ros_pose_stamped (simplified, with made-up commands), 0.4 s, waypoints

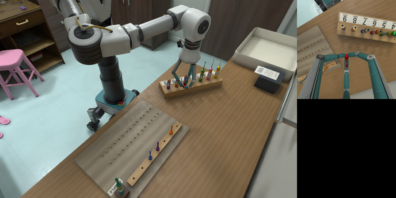R 593 -177 154, 0 0 -100, 93 37 -1, 10, tips 0 -11 199, 10 5 199, -10 6 199. Base. Camera 724 -790 724, -31 60 -74, 89 45 -1
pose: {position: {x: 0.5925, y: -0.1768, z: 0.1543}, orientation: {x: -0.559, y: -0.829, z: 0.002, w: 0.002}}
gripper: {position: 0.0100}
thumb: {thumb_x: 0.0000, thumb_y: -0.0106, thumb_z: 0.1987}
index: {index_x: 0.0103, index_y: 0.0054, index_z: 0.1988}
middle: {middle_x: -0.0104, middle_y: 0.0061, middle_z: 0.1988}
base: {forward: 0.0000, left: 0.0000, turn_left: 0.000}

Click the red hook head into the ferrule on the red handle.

pose: {position: {x: 0.6011, y: -0.0612, z: 0.1621}, orientation: {x: -0.603, y: -0.798, z: -0.001, w: -0.001}}
gripper: {position: 0.0000}
thumb: {thumb_x: 0.0000, thumb_y: 0.0005, thumb_z: 0.1952}
index: {index_x: -0.0050, index_y: -0.0033, index_z: 0.1925}
middle: {middle_x: 0.0050, middle_y: -0.0027, middle_z: 0.1924}
base: {forward: -0.0001, left: 0.0000, turn_left: 0.000}
